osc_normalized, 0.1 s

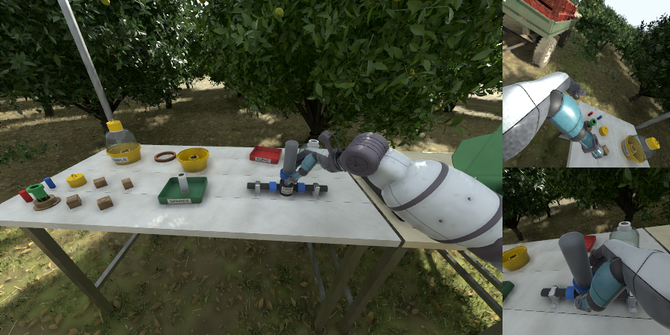R 796 -156 86, 16 65 -74, 97 -25 0, 66, tips 22 15 153, 34 101 155, 9 101 155. L 550 590 297, 88 11 -46, 19 -97 14, 119, tips 21 14 152, 30 -130 154, 6 -130 154. Base. Head -1 30. Camera 271 -3 422, 86 -2 -51, -3 -100 0

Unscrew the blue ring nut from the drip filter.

[-0.003, 0.001, 0.001, 0.001, -0.001, -0.232, 0.04, 0.000, 0.025, 0.000, 0.000, -0.021, 0.000, 0.000, -0.022, 0.000, 0.000, 0.000, 0.000, 0.000, 0.000, 0.000, -1.00, 0.000, 0.000, 0.000, 0.000, 0.000, 0.000, 0.000, 0.000, 0.000, 0.000, 0.000, 0.000, 0.000, 0.000]
